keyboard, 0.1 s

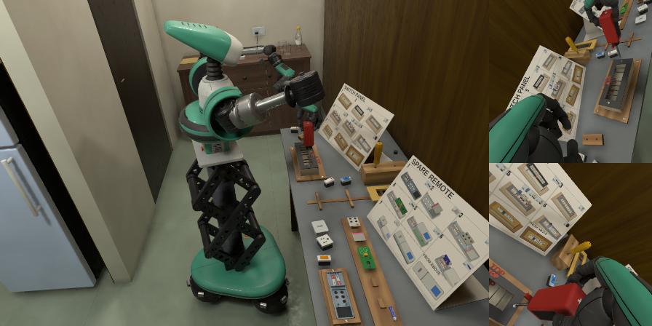R 206 733 1309, 0 97 -24, 100 0 -1, 36, tips 19 18 124, 22 69 125, 6 68 125, -10 43 55, -22 42 51. L 144 704 1669, -1 100 0, -77 -1 64, 7, tips 17 -31 106, 18 -63 108, 7 -43 74, -10 -40 66, -21 -39 60. Base. Camera 993, -6 56 83, 99 10 0

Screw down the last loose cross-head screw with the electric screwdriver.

R> a1 r1 w1 x15
